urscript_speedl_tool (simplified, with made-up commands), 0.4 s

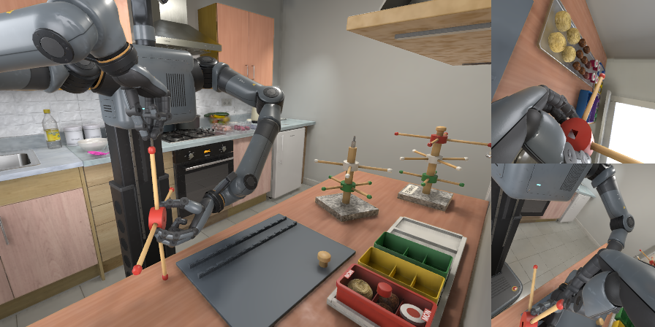R -204 91 515, 0 100 1, 41 -1 91, 0, tips 17 41 124, 24 54 125, 6 52 125, -13 40 66. L -195 298 517, -89 -28 -37, -8 -71 70, 46, tips 17 -14 123, 26 -76 125, 6 -76 125, -14 -43 56. Base. Camera 474, 0 30 95, 100 0 0

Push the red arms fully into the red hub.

right: speedl(in_tool([0.001, 0.003, 0.013, 0.00, 0.00, 0.00]), a=5)
right: rq_move(255)
right: set_thumb([0.002, 0.004, -0.002])
right: set_index([-0.001, 0.001, -0.003])
right: set_middle([0.000, -0.001, -0.002])
right: set_ring([0.001, -0.002, -0.008])
left: speedl(in_tool([-0.010, -0.009, -0.004, 0.00, 0.00, 0.00]), a=5)
left: rq_move(173)
left: set_thumb([0.000, 0.000, 0.000])
left: set_index([0.000, 0.000, 0.000])
left: set_middle([0.000, 0.000, 0.000])
left: set_ring([0.000, 0.000, 0.000])
set_base([0.000, 0.000, 0.000])
